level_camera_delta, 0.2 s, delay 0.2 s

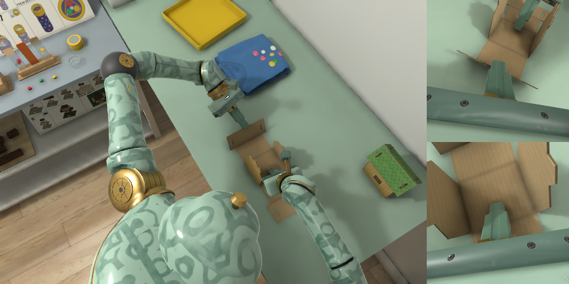R 131 1041 397, -23 79 57, 93 -1 38, 0. L 47 989 546, 58 57 -58, -71 0 -71, 0. Base. Camera 1058, -5 90 44, 100 5 0

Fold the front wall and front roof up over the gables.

R499506500499500500501 L493501513500500500501
